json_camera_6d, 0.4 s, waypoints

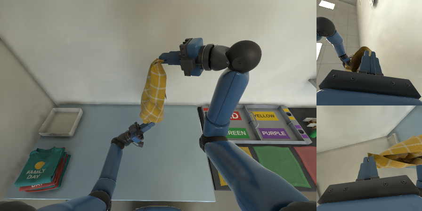R 21 -154 471, -82 -17 54, 27 73 63, 3. L -35 91 753, 83 -53 -17, -24 -61 75, 6. Base. Head 0 50. Camera 976, 0 -64 -77
{"right": {"position": [0.021, -0.154, 0.471], "rotation": [0.503, -0.663, 0.554, 0.268, 0.729, 0.630], "gripper": 0.003}, "left": {"position": [-0.035, 0.091, 0.753], "rotation": [0.503, 0.585, 0.636, -0.242, -0.611, 0.753], "gripper": 0.006}, "base": [0.000, 0.000, 0.000], "head": [0.000, 0.871]}

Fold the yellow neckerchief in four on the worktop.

{"right": {"position": [0.021, -0.154, 0.471], "rotation": [0.502, -0.664, 0.554, 0.268, 0.729, 0.630], "gripper": 0.000}, "left": {"position": [-0.035, 0.091, 0.754], "rotation": [0.503, 0.584, 0.637, -0.241, -0.613, 0.753], "gripper": 0.000}, "base": [0.000, 0.000, 0.000], "head": [0.000, 0.873]}
